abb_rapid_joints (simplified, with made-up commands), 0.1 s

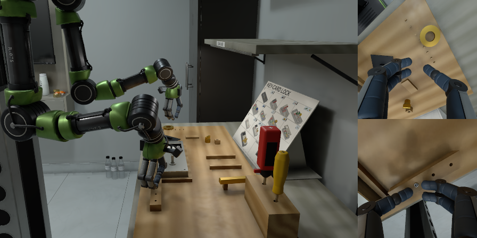R joints 15 -9 112 33 -94 106, 409 -259 41, -4 -10 -99, -43 -90 11, 14, tips 0 -16 130, 12 15 131, -12 15 131. L joints 7 -1 112 -26 -80 -140, 489 317 96, 0 1 -100, 66 75 0, 21, tips 0 20 145, 12 -19 146, -12 -19 146. Torso joints 719. Base. Camera 439 -1056 465, 5 96 -27, 100 -5 0
T_ROB_R: MoveAbsJ [14.6,-9.5,111.8,33.3,-94.3,105.7], v10, fine, tool0;
T_ROB_R: g_MoveTo 13.9;
T_ROB_R: Set_thumb [0.0,-16.1,129.6];
T_ROB_R: Set_index [11.5,15.1,131.1];
T_ROB_R: Set_middle [-11.5,14.8,131.0];
T_ROB_L: MoveAbsJ [6.6,-1.3,111.8,-26.4,-79.7,-140.1], v10, fine, tool0;
T_ROB_L: g_MoveTo 21.4;
T_ROB_L: Set_thumb [0.0,19.9,145.5];
T_ROB_L: Set_index [11.5,-18.7,146.3];
T_ROB_L: Set_middle [-11.5,-18.6,146.3];
Set_torso [718.6];
Set_base [0.0,0.0,0.0];

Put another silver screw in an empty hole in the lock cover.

T_ROB_R: MoveAbsJ [14.6,-9.4,111.2,33.3,-93.7,105.3], v30, fine, tool0;
T_ROB_R: g_MoveTo 14.3;
T_ROB_R: Set_thumb [0.0,-16.6,129.7];
T_ROB_R: Set_index [11.5,15.3,131.0];
T_ROB_R: Set_middle [-11.5,14.9,131.0];
T_ROB_L: Set_thumb [0.0,20.2,145.6];
T_ROB_L: Set_index [11.5,-18.6,146.7];
T_ROB_L: Set_middle [-11.5,-18.5,146.7];
Set_base [0.0,0.1,0.0];
